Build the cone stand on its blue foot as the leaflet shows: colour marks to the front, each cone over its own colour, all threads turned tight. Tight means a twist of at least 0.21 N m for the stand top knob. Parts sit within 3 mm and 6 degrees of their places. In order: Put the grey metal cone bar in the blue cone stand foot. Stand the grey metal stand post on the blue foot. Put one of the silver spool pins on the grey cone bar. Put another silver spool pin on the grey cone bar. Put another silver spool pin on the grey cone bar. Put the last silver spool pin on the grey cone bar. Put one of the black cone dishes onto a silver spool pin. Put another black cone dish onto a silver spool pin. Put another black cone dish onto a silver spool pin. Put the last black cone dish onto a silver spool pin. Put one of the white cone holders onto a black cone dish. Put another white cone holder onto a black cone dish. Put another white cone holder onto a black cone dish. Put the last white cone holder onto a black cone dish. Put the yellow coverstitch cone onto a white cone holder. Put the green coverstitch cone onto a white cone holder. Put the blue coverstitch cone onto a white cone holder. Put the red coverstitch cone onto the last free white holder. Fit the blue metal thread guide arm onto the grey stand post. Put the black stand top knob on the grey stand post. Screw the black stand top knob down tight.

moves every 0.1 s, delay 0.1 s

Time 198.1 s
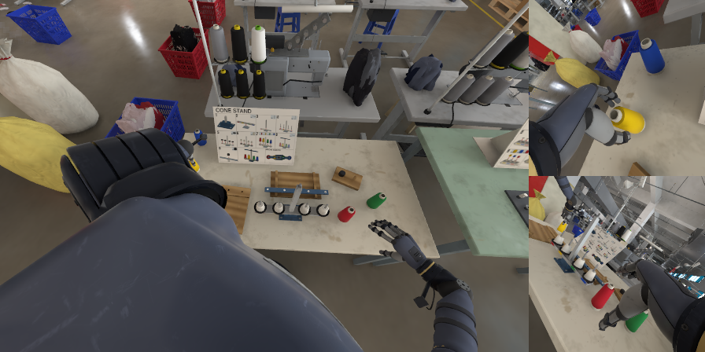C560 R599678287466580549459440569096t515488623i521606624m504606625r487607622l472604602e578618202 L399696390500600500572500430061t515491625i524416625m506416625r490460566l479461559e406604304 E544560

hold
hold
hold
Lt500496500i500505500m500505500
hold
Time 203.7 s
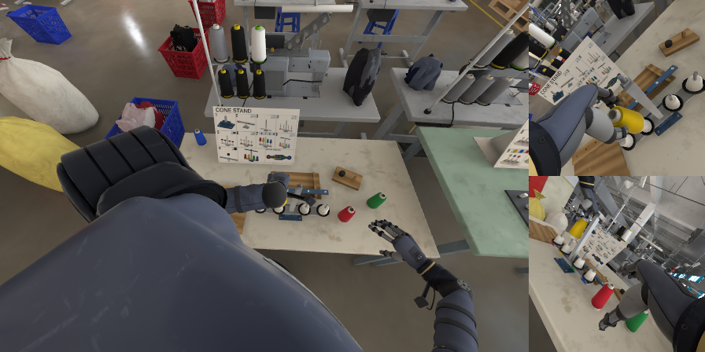C560 R599677287466580549459440569096t515488623i521606624m504606625r487607622l472604602e578618202 L511663329500600500476500403038t515482625i524430625m506429625r490458556l478458551e424619295 E544560

L501507501
L500510500
L500515500
L500521499t502484497r500499500
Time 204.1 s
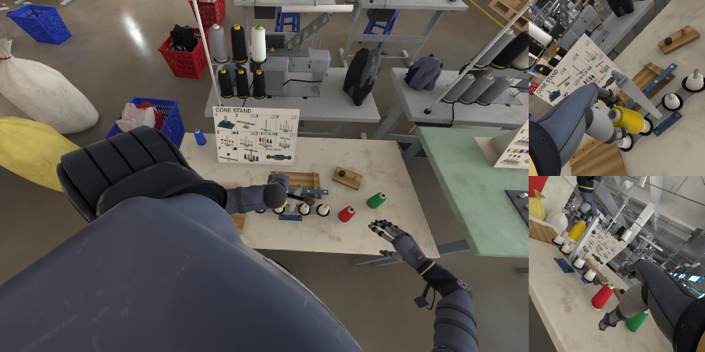C560 R599677287466580549459440569096t515488623i521606624m504606625r487607622l472604602e578618202 L512667329500600499476499403038t515482625i524430625m506429625r490458556l478458551e425619295 E544560

L500524499
L500524500
L500522500
L500517500
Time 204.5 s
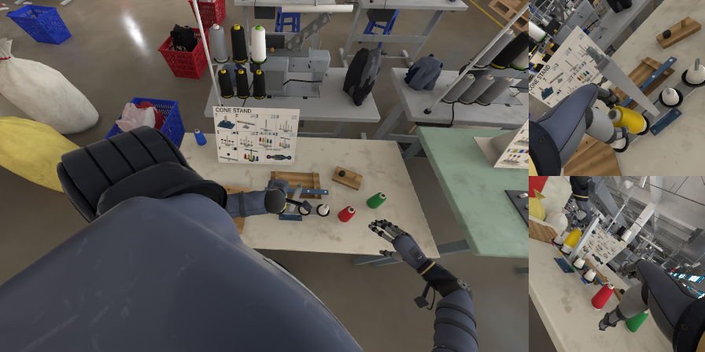C560 R599677287466580549459440569096t515488623i521606624m504606625r487607622l472604602e578618202 L512677329500600499476499403038t516482625i524430625m506429625r490457556l478458551e425620293 E544560

L500512500e502500502
L500508499
L500505500
L499503500
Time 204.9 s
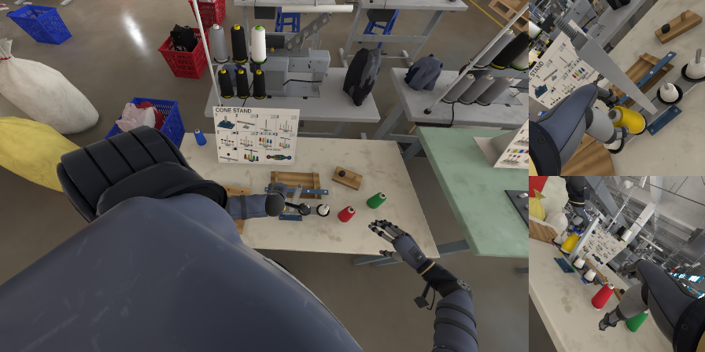C560 R599678287466580549459440569096t515488623i521606624m504606625r487607622l472604602e578618202 L512683329500600499476499403038t516482625i524430625m506429625r490457556l478458551e426620293 E544560

hold
hold
R503494506499502499500 L500500500t501492499i500504500m500504499
R507486513498503498500 Lt500501500i500501500m500501500
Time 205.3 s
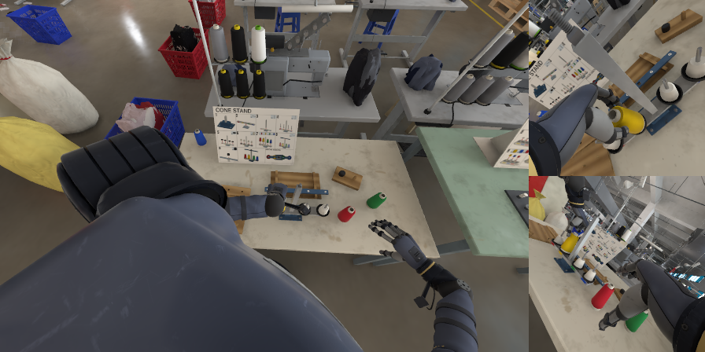C560 R599678287466580550459440568096t515488623i521606624m504606625r487607622l472604602e578618202 L512684329500600499476500403038t516482625i524430625m506429625r490457556l478458551e426620293 E544560

R510479521496505498500 Lt500502500i500499500m500498500
R513474528494507497500 L500498500t500502500i500497500m500497500
R515470532492509495500 L500489500t500503500i500495500m500496500
R516469533490511495500 L500479500500501500500t500506500i500491500m500491500r500501502l500501501
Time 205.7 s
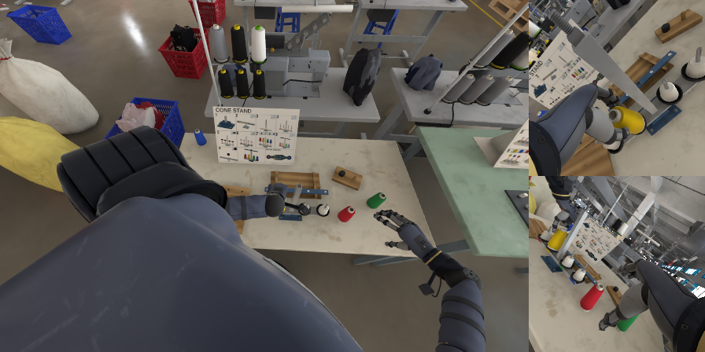C560 R604669296472584547462446575096t515488623i521606624m504606625r487607622l472604602e580617203 L512683329500600499476500403042t516484625i524428626m506427626r490457556l478458551e426620293 E544560

R516470532489512495500e516489507 L500469501500505500500t499507500i500489500m500489500r500501504l501503503
R515472530489512495500 L499461502500511499500l500501504
R514474529489512495500 L499460504499515498500t499502500r500501506l500501503
R513475529489512496500 L499463506499517498500l500501506e481479530
